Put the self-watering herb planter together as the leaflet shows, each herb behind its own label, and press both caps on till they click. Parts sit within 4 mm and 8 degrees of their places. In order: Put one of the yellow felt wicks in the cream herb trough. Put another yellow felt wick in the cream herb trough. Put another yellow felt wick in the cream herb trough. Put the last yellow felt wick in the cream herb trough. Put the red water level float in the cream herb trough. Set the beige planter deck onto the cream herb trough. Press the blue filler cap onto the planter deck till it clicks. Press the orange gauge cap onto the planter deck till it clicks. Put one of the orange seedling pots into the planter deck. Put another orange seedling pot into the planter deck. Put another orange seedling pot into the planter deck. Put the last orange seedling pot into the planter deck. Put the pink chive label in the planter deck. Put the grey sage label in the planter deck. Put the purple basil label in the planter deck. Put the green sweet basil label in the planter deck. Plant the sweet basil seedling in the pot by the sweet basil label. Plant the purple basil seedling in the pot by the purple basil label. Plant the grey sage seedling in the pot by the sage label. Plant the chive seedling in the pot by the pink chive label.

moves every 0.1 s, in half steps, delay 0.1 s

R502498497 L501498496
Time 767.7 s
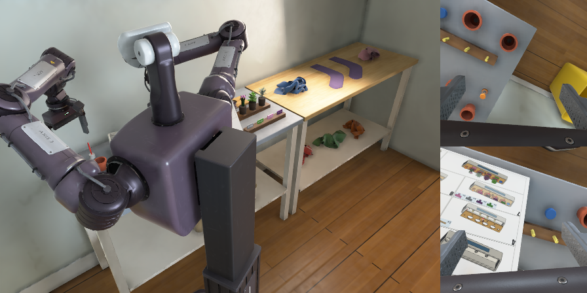C536 R439687537500600500450500413110e511598539 L371663483500600500450500413110e382589409

L501500496
R500500497e492492501 Le498500506
R500500497e490486503 Le496494505
Re489482504 Le493490505
Re488478506 Le492488507
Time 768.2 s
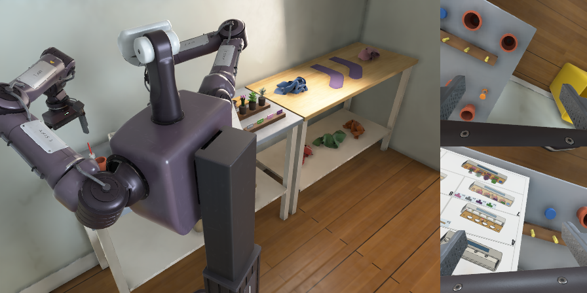C536 R439687537500600500450500413110e511597539 L371663483500600500450500413110e381589409

Re488474506 L502500497e491486505
Re485470506 Le491484505
Re485468506 Le491484505
Re482468506 Le492482507
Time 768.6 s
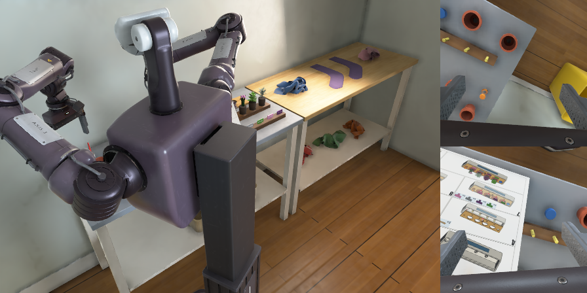C536 R439687537500600500450500413110e509592540 L371664483500600500450500413110e379585409

Re482468506 Le492482507
Re482468506 Le492482507
Re482470506 Le494484508
Re482472506 Le494486508
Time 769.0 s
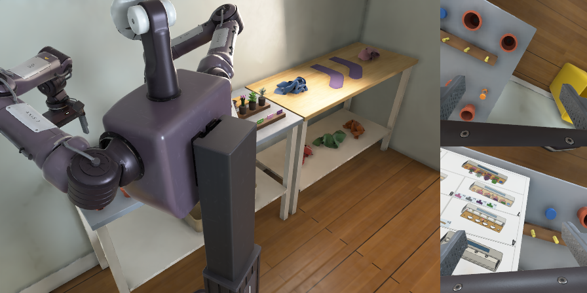C536 R439687537500600500450500413110e506585542 L371664483500600500450500413110e377580409

Re483478505 Le497488508
R502496497e488482503 L502498497e498492506
Re490488503 Le499496507
hold
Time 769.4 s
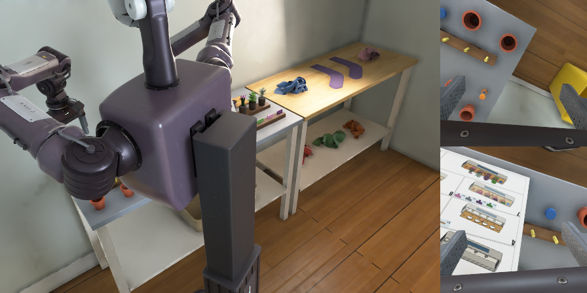C536 R439687537500600500450500413110e504580543 L371664483500600500450500413110e376577410

L501498496
hold
hold
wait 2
R503496500
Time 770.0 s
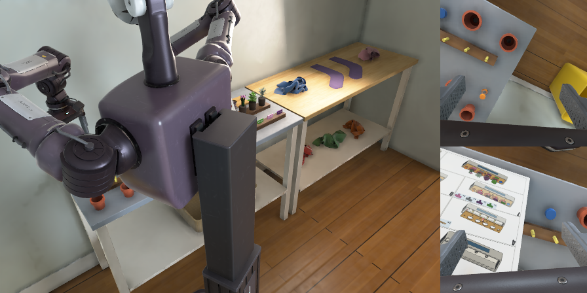C536 R439687537500600500450500413110e503580543 L371664483500600500450500413110e375577410

R506496505503500500500
R513494510503498500500e501492496
R517494514504498498500e505490497
R519492518506498499500e508492496
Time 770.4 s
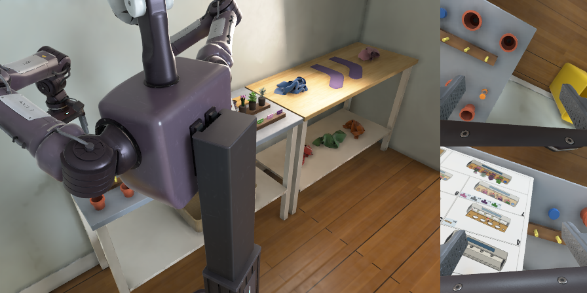C536 R441686539500600501451501413110e505579543 L371664483500600500450500413110e376577410

R524492521506496499500e512490494
R527492524506496499500e516492492
R531492525507496498500e521494493
R536492526507496498500e519494492
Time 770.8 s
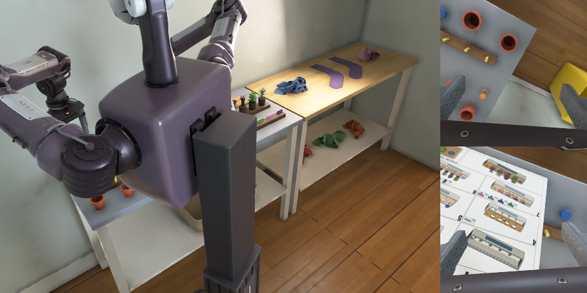C536 R446685544501600505453505412110e509578541 L371664483500600500450500413110e375577410

R539492525507496498500e523492490
R540494524505494497500e525496491
R541496519504494498500
R542496515504494498500
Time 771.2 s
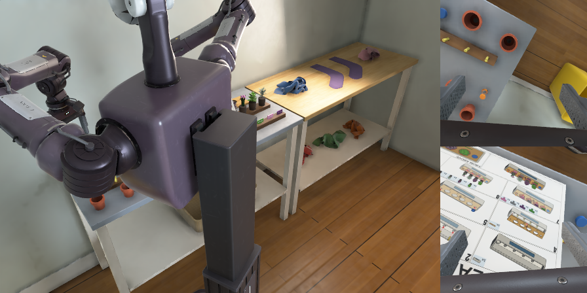C536 R454684550502600509457509410110e516577539 L371664483500600500450500413110e375577410

R543498514502492497500e529506490
R541502509502490497500e532514492
R538506504501490498500e531522494
R537508499500488497500e531522494
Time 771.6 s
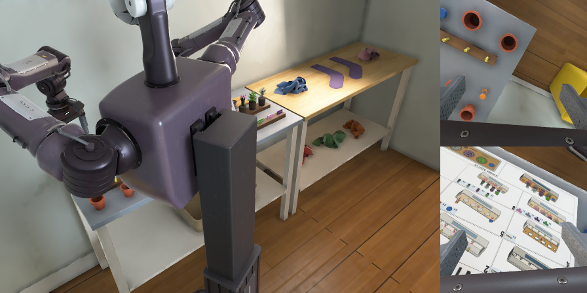C536 R462685553503599511462511408110e523578536 L371664483500600500450500413110e375577410

R533512493498486499500e529524492
R529514490498486499500e528530494
R524516486497486498500e524536499
R518518481496484499500e521536499
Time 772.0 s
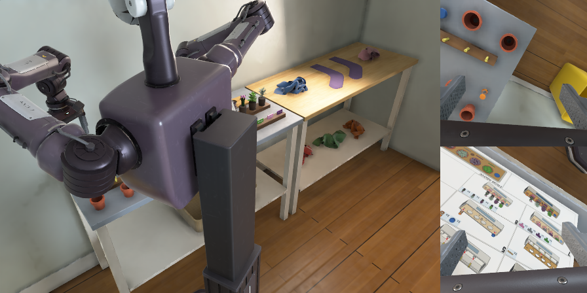C536 R470688552503599510473510404110e530582534 L371664483500600500450500413110e375577410

R513518480494482501500e520534498
R510518477496480499500e516534500
R506518477496480499500e512534501
R503518474494482501500e506532502
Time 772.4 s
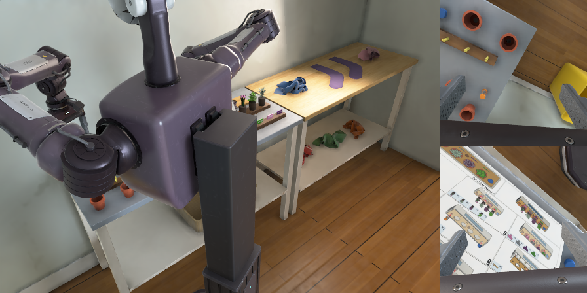C536 R472692548502600506487506401110e535588533 L371664483500600500450500413110e375577410

R500516474496480502500e507530501
R499514476497480500500e506530502
R496512476497480500500e502528504
R496512476497482500500e499524504
